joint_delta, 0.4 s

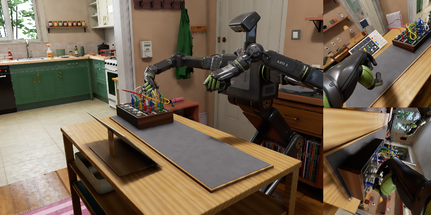R joints 103 75 -111 100 146 -32 -132, 546 -294 107, 83 15 -54, -18 98 -1, 2, tips 17 34 106, 18 58 108, 7 45 63, -10 43 56, -22 42 51. L joints 82 70 -57 123 85 -67 38, 448 207 203, 10 -26 -96, -93 33 -19, 12, tips 17 -27 107, 17 -66 108, 6 -43 74, -10 -40 66, -22 -39 59. Torso joints 337. Base. Camera 1173 1028 450, -48 -84 -27, -86 50 -3

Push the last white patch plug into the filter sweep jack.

R535448471444446414635498t502510495i502489495m500500500r500500500l501499500 L500499500500500499500501t500500500i500500500m500500500r500500500l500500500 B500500500
